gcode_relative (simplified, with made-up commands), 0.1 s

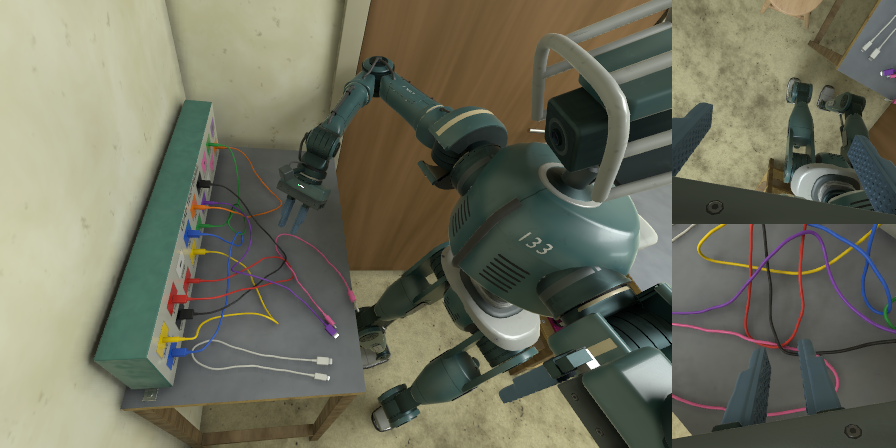R 407 -259 121, 42 34 -84, 65 -76 1, 24. L 339 279 445, 0 0 -100, 0 -100 0, 110. Base. Camera 560 215 740, -33 -56 -76, -93 34 15

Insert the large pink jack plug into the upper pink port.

T1 G91 G1 X-16.5 Y21.2 Z-5.6 A-0.4 B0.5 C8.9 S23.8
